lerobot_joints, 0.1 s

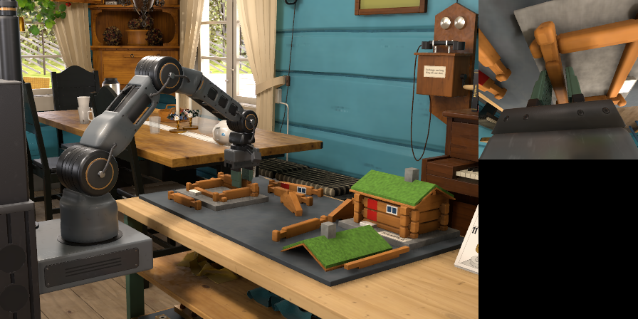R joints -9 38 83 0 58 -80, 581 83 59, 0 0 -100, -100 0 0, 27. Torso joints 447. Base. Camera -503 -1430 487, 57 80 -19, 82 -58 0
{"j1.pos": -9.2, "j2.pos": 38.4, "j3.pos": 83.4, "j4.pos": -0.2, "j5.pos": 58.4, "j6.pos": -80.5, "grip.pos": 29, "t1.pos": 446.9, "forward.pos": 0.0, "left.pos": 0.0, "turn_left.pos": 0.0}

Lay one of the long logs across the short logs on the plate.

{"j1.pos": -9.2, "j2.pos": 38.5, "j3.pos": 83.4, "j4.pos": -0.2, "j5.pos": 58.4, "j6.pos": -80.5, "grip.pos": 36, "t1.pos": 446.9, "forward.pos": 0.1, "left.pos": 0.0, "turn_left.pos": 0.0}
